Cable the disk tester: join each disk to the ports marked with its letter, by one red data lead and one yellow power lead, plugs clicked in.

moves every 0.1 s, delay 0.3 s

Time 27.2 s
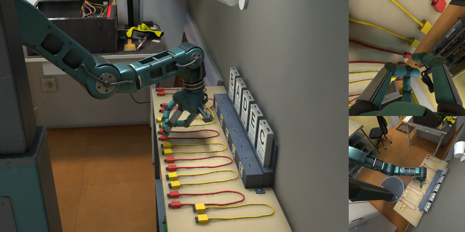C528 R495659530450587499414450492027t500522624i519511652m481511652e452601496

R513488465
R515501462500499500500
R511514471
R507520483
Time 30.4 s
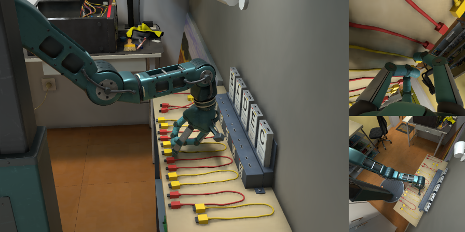C528 R502665515450587499413450494032t500522625i522513652m478513652e455601489

R497490494
R494489494
R490490494
R491493496
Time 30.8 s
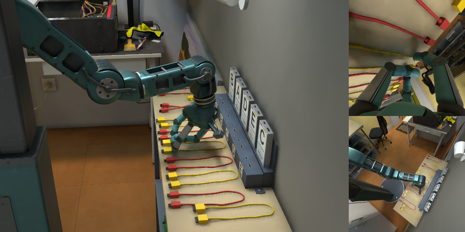C528 R502663516451587499413451494032t500522624i522513652m478513652e454601489

R495496499
hold
R499500500
hold
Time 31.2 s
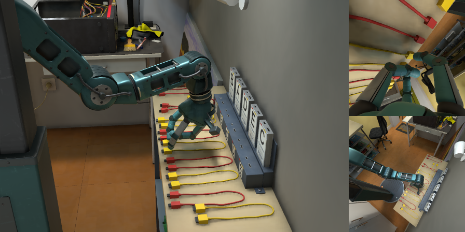C528 R498659514451587499413451494032t500522624i522513652m478513652e451604487

hold
R500494500500499500500
R500487500501498500500
R500481498501498500500
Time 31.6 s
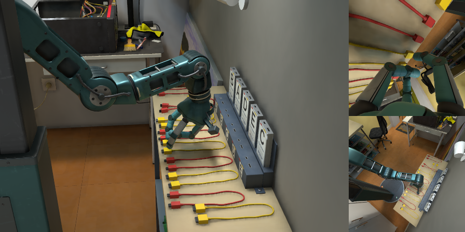C528 R498659514450587499413451494032t500522625i522513652m478513652e451605487

R500482495501497501500
R500498495501496501500
R500515498501497500500
R499520500501498500500
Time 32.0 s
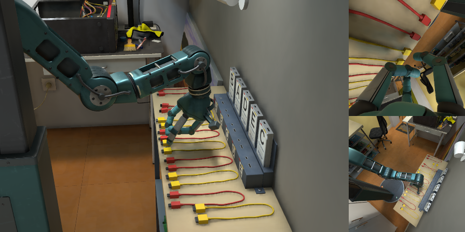C528 R498656514451587499413451492032t500522624i522513652m478513652e451604487

R500513501
R500506500500499500500
hold
hold
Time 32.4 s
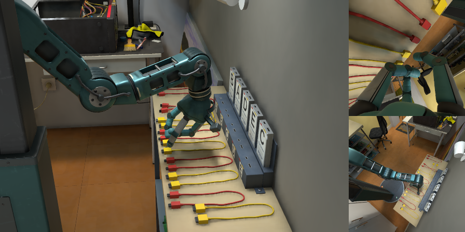C528 R498657512450587498414450487032t500522625i522513652m478513652e451605487

hold
R499506501499500500500
R499512501497500500500
R500513501
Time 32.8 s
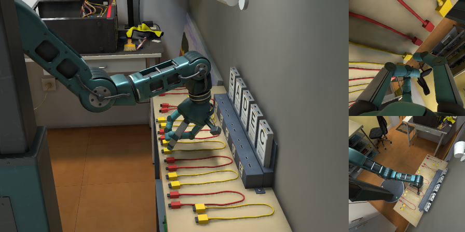C528 R498659512450587497414450486032t500522624i522513652m478513652e451605487

R501510501
R500507500
R499504500
R500502500
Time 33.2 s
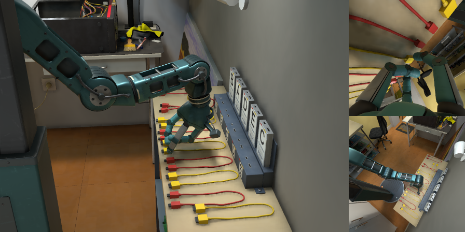C528 R498663513450586495414450488032t500522625i522513652m478513652e451604487

hold
R500500500
hold
Ri491495500m510494500
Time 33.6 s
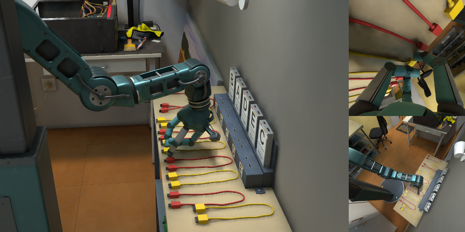C528 R498665513450587495414450488032t500522624i522513652m478513652e451604487

Ri480488491m520488491
Ri478488488m522487488
Ri478487486m522487486
Ri478487486m522487486
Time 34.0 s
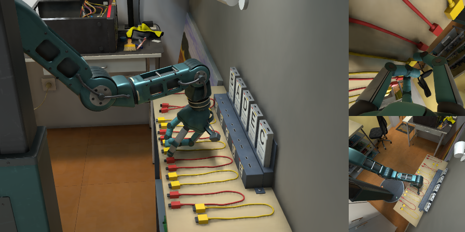C528 R498665513450587495414450488029t500522624i520512653m480512653e451604487

hold
hold
hold
hold
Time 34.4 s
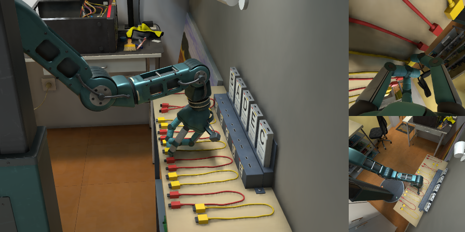C528 R498665513450587495414450488022t500522625i516509651m485508651e451604487

hold
R500496500
R500490500500500498500
R500481500500500493500
R498472500500501488500
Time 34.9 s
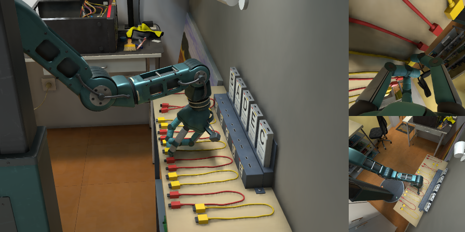C528 R498665513450587495414450488022t500522624i516509651m485508651e451605487

R497466499500502485500
R497462499500503483500
R497461500500503482500
R498462500500503482500
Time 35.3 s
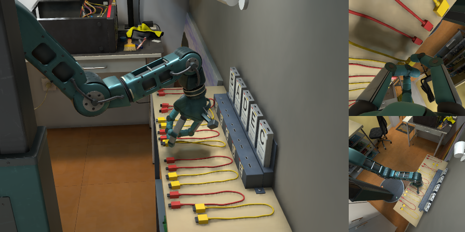C528 R498656513462592496409461488021t500522625i516509651m485508651e446608487

R498462501500503482500
R498462501500503482500
R498463501500502482500
R498463501499502482500
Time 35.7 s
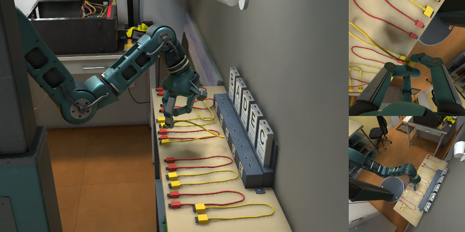C528 R498640513487599497401487493022t500522624i516509651m485508651e438612486

R498463501499503482500
R499463501500503481500
R499463502500503481500
R499464502500503482500
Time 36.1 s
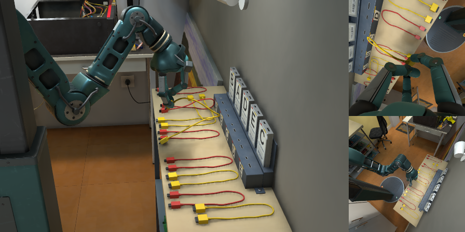C528 R498624513514599496401514496022t500522624i516509651m485508651e433614487

R499464502500502482500
R500465503500502481500
R500465504500503481500
R501466505500503481500
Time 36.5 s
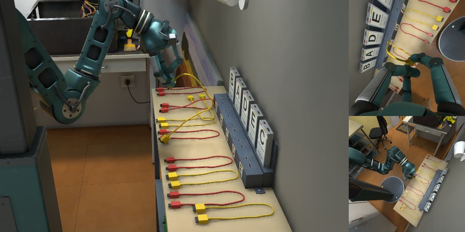C528 R498608514540591495409540500021t500522625i516509651m485508651e429615490

R503468506500503481500
R505472508500503482500
R507480509500503482500
R508487510500502481500
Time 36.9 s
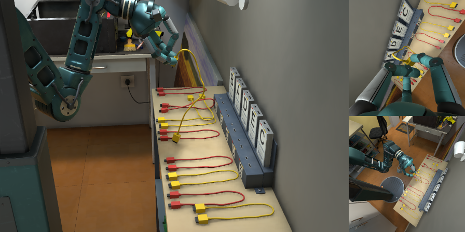C528 R499592515564577493423564503022t500522624i516509651m485508651e426615493

R505493508500502484500
R502496505500501487500
R501498502
hold
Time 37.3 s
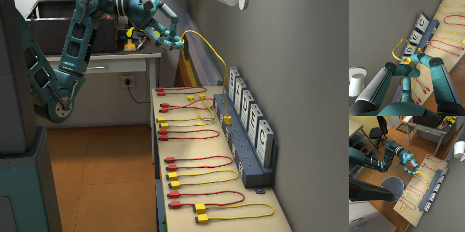C528 R502584519581557490443582506021t500522625i516509651m485508651e422616492

hold
R500500500
hold
hold
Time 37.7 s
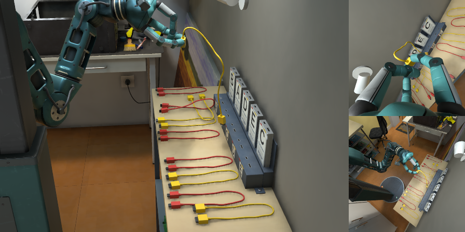C528 R503583520586550490450586506022t500522624i516509651m485508651e419617490

hold
hold
hold
hold
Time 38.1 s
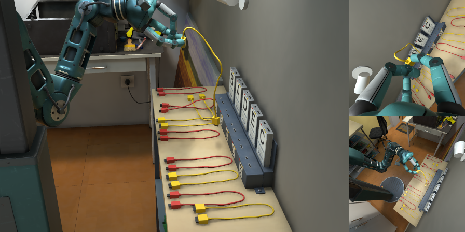C528 R503583520586550489450586506021t500522625i516509651m485508651e419617490

R500500500500500499500
hold
hold
hold
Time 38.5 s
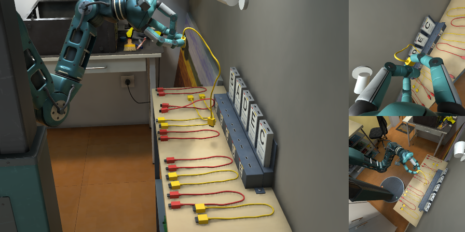C528 R503583520586550490450586506022t500522624i516509651m485508651e419617490

hold
hold
hold
hold
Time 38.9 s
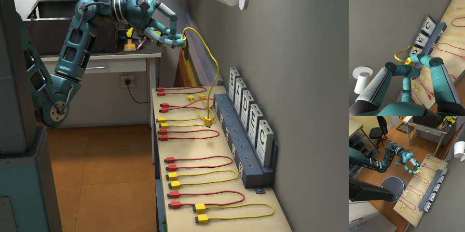C528 R503583520586550490451587506022t500522624i516509651m485508651e419617490

hold
hold
hold
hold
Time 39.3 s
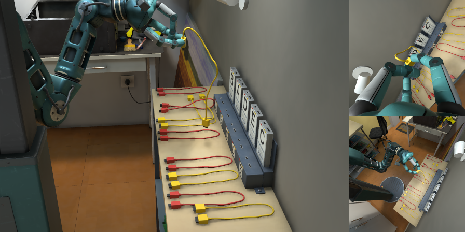C528 R503583520586550490451587506021t500522625i516509651m485508651e419617490

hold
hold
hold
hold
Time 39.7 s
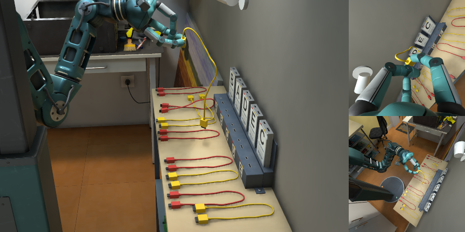C528 R503583520586550490451587506022t500522624i516509651m485508651e419617490

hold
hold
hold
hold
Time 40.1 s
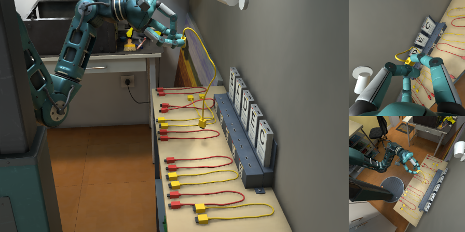C528 R503583520586550490451587506021t500522625i516509651m485508651e419617490

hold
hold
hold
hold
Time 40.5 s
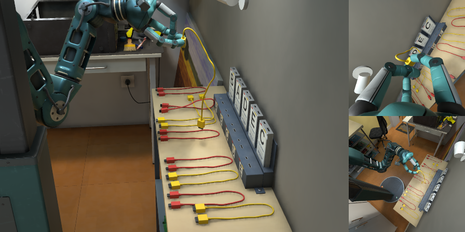C528 R503583520586550490451587506022t500522624i516509651m485508651e419617490

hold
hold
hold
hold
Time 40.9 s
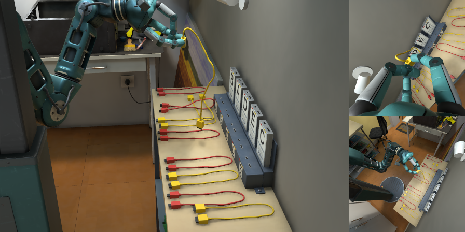C528 R503583520586550490451587506021t500522625i516509651m485508651e419617490

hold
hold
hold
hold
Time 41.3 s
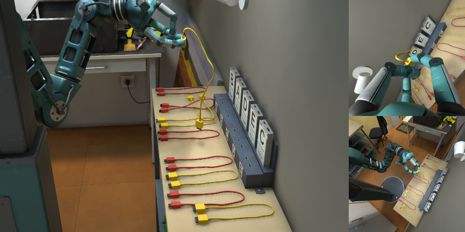C528 R503583520586550490451587506022t500522624i516509651m485508651e419617490

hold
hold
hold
R498500493
R496501485
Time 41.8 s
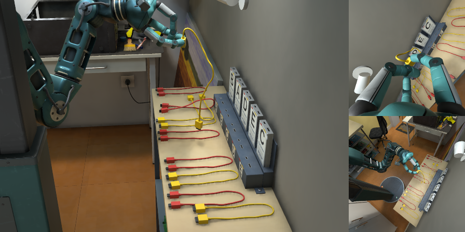C528 R503583520586550490451587506022t500522624i516509651m485508651e419617490

R494505477
R493511473501501500500
R493517474
R494520478
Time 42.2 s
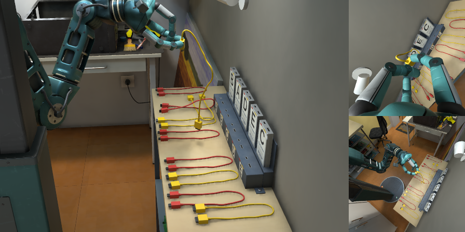C528 R502583516586550490451587506021t500522625i516509651m485508651e418618488

R497523488
R499525496
R501522500499499500500
R503518500499498500500
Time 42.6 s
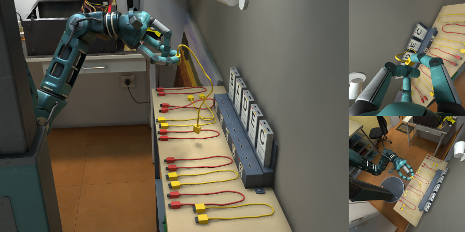C528 R499590507586550489451587507022t500522624i516509651m485508651e411621477

R507523499500497499500
R513531499500496499500
R521537498500496499500
R527537497500496499500
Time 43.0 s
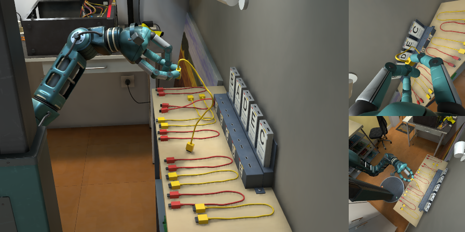C528 R500600506586549491451587506021t500522625i516509651m485508651e406622470

R531536497500496499500
R534533497500496499500
R536531496501496500500
R537530496501496501500
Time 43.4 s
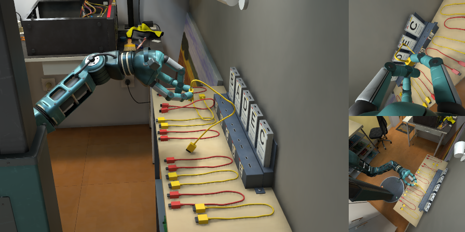C528 R509615505588548496452588503022t500522624i516509651m485508651e403622467

R537530496500496500500
R537530497500496500500
R535530498500496501500
R531528499500496501500
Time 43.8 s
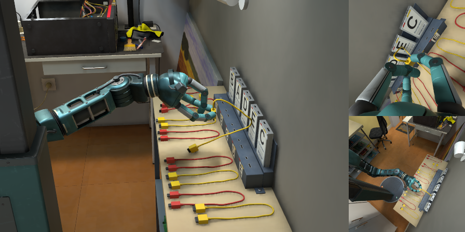C528 R525628503588548501452588501022t500522624i516509651m485508651e407622470

R525525499500496501500
R519520500500497501500
R512513501
R507508501
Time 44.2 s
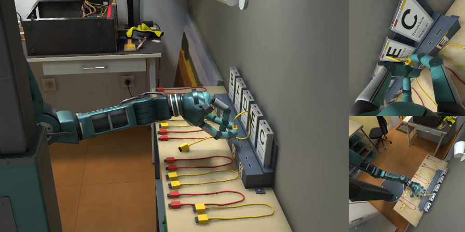C528 R539641502587549506451587497021t500522625i516509651m485508651e418621473

hold
R501501500
hold
hold
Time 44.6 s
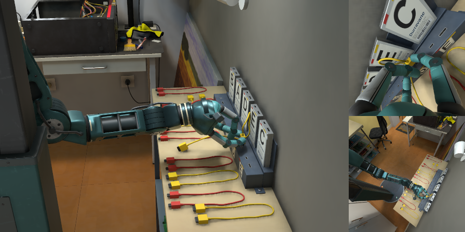C528 R543646502586550507450587496022t500522624i516509651m485508651e424619475

hold
R499500501495500501500
R499501502490499502500
R499502503488499502500
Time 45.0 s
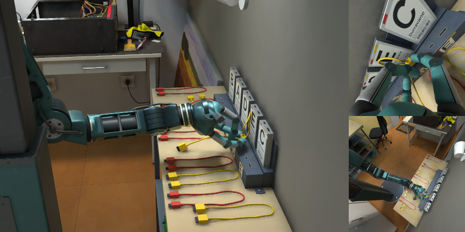C528 R544646502586550507450587496021t500522625i516509651m485508651e424619475

R499502503489500502500
R499503502493500502500
R500504501
R501504501502500501500
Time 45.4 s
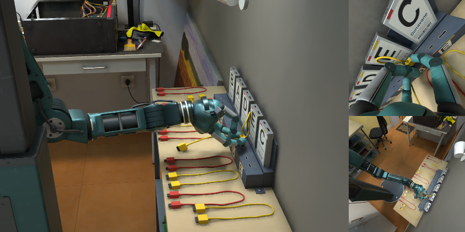C528 R543647503585552501448584485022t500522624i516509651m485508651e425619475

R501502501506500501500
R501503499511500501500
R501504497513500501500
R500505498
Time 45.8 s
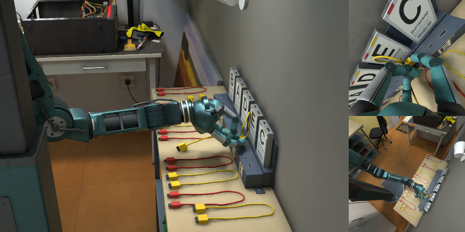C528 R543648503584554500447583483021t500522625i516509651m486508651e425619476

R500506499501500501500
R501508500498500501500
R502510501498500501500
R502512501
